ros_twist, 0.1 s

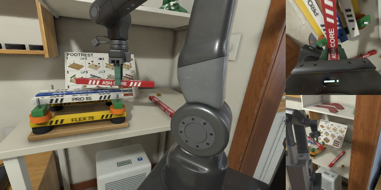R 397 -65 168, 0 -1 -100, 54 -84 0, 29. Base. Camera 12 324 286, 54 -79 -30, -82 -58 4

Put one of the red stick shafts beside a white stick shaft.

twist: {linear: {x: 0.108, y: 0.213, z: -0.013}, angular: {x: 0.00, y: 0.00, z: 1.10}}
gripper: {position: 0.000}
cmd_vel: {linear: {x: 0.000, y: 0.000}, angular: {z: 0.00}}
